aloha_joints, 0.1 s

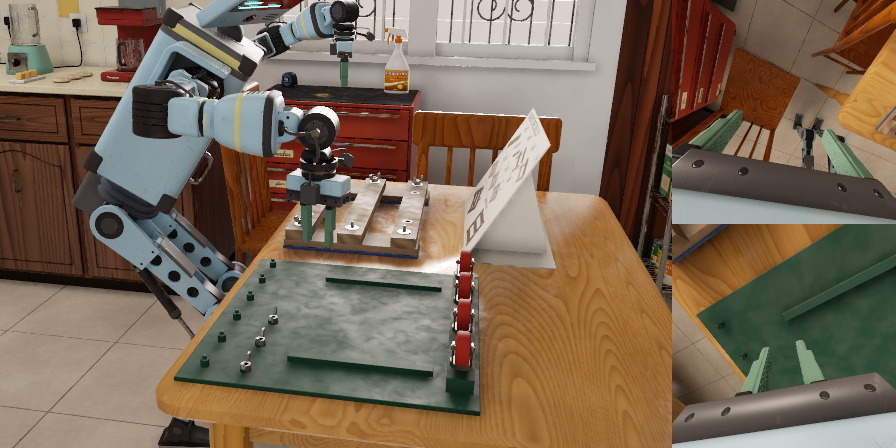R joints 91 97 -63 88 94 -87 -72, 369 -656 867, 0 1 -100, 90 -44 0, 34. L joints 140 69 -84 109 104 -109 43, 448 377 1019, 1 0 -100, 0 -100 0, 110. Torso joints 338. Base. Camera 367 -1925 1338, 3 94 -33, 100 -2 2
[2.445, 1.197, -1.471, 1.896, 1.813, -1.903, 0.745, 1.00, 1.594, 1.697, -1.097, 1.543, 1.646, -1.519, -1.260, 0.31, 0.338, 0.000, 0.000, 0.000]

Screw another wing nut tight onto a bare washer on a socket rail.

[2.446, 1.196, -1.471, 1.896, 1.813, -1.904, 0.746, 1.00, 1.566, 1.718, -1.107, 1.369, 1.666, -1.502, -1.550, 0.31, 0.338, 0.000, 0.000, 0.000]
